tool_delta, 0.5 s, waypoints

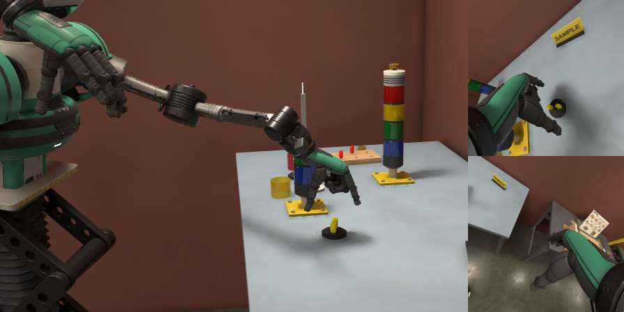R -222 154 851, 0 100 0, 97 0 -23, 96, tips 15 -12 123, 21 106 124, 4 106 125, -13 107 122, -28 104 102. L 197 494 1331, 3 100 2, -99 3 -13, 70, tips 15 11 123, 15 -104 124, 6 -44 74, -10 -40 66, -22 -39 60. Base. Camera 580, -1 27 96, 100 6 0

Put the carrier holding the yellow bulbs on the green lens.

R500500500t500500500i500500500r500500500 L485498499501534480487t500491501i500509501m500500500r500500500l500500500 B500500500
